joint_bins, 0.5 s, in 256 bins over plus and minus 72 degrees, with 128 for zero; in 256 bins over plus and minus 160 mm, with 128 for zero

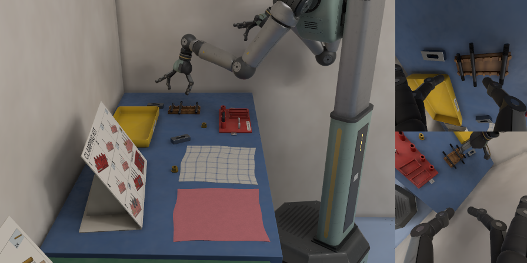R joints 7 3 -39 140 9 -107 31, 429 6 1157, 50 33 -80, 86 -6 51, 24, tips 0 -22 145, 23 103 129, 0 20 147, -23 100 131. L joints 27 12 -15 78 12 -97 22, 639 306 949, 13 25 -96, -90 -39 -22, 74, tips 0 51 145, 23 -103 129, 0 -40 147, -23 -103 129. Torso joints 903. Base. Camera -770 1794 1699, 59 -68 -43, -76 -65 -2

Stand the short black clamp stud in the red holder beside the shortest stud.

128 128 128 128 128 128 128 50 128 128 128 128 128 128 128 128 128 128 128 128 146 124 118 89 135 130 145 77 128 119 128 128 128 128 128 142 128 128 128 128 128 128 128 128
